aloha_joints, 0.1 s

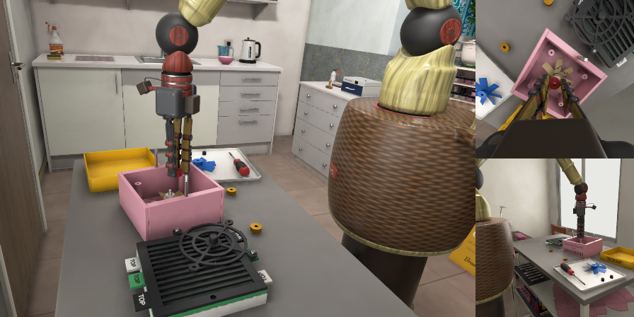R joints -14 24 41 78 0 37 -146, 614 147 126, 0 0 -100, 34 94 0, 25. Torso joints 368. Camera 510 848 434, -4 -93 -37, -100 2 7
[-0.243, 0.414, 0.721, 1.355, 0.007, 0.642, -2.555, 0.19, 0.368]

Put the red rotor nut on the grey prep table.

[-0.261, 0.330, 0.757, 1.449, 0.004, 0.597, -2.177, 0.17, 0.368]
